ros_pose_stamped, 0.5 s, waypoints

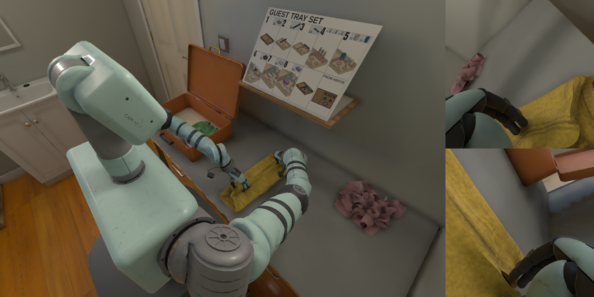R 611 8 36, 32 0 -95, 23 97 8, 20, tips 13 23 104, 18 56 105, 4 57 105. L 356 42 45, 0 0 -100, -40 91 0, 34, tips 13 -16 104, 18 -63 105, 4 -63 105. Base. Camera 5 -332 836, 42 55 -72, 75 -66 -7
right_pose: {position: {x: 0.6109, y: 0.0080, z: 0.0361}, orientation: {x: 0.123, y: 0.979, z: 0.019, w: 0.163}}
right_gripper: {position: 0.0201}
right_thumb: {thumb_x: 0.0130, thumb_y: 0.0234, thumb_z: 0.1044}
right_index: {index_x: 0.0179, index_y: 0.0556, index_z: 0.1054}
right_middle: {middle_x: 0.0035, middle_y: 0.0566, middle_z: 0.1054}
left_pose: {position: {x: 0.3558, y: 0.0418, z: 0.0452}, orientation: {x: 0.206, y: -0.978, z: -0.002, w: 0.000}}
left_gripper: {position: 0.0345}
left_thumb: {thumb_x: 0.0129, thumb_y: -0.0159, thumb_z: 0.1040}
left_index: {index_x: 0.0180, index_y: -0.0627, index_z: 0.1050}
left_middle: {middle_x: 0.0035, middle_y: -0.0632, middle_z: 0.1051}
base: {forward: 0.0000, left: 0.0000, turn_left: 0.000}

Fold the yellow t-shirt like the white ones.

right_pose: {position: {x: 0.6095, y: 0.0089, z: 0.0185}, orientation: {x: 0.120, y: 0.979, z: 0.020, w: 0.164}}
right_gripper: {position: 0.0218}
right_thumb: {thumb_x: 0.0130, thumb_y: 0.0221, thumb_z: 0.1048}
right_index: {index_x: 0.0178, index_y: 0.0566, index_z: 0.1054}
right_middle: {middle_x: 0.0035, middle_y: 0.0572, middle_z: 0.1058}
left_pose: {position: {x: 0.3558, y: 0.0425, z: 0.0295}, orientation: {x: 0.207, y: -0.978, z: -0.002, w: 0.000}}
left_gripper: {position: 0.0347}
left_thumb: {thumb_x: 0.0132, thumb_y: -0.0163, thumb_z: 0.1041}
left_index: {index_x: 0.0180, index_y: -0.0619, index_z: 0.1049}
left_middle: {middle_x: 0.0036, middle_y: -0.0625, middle_z: 0.1050}
base: {forward: -0.0001, left: 0.0001, turn_left: 0.000}
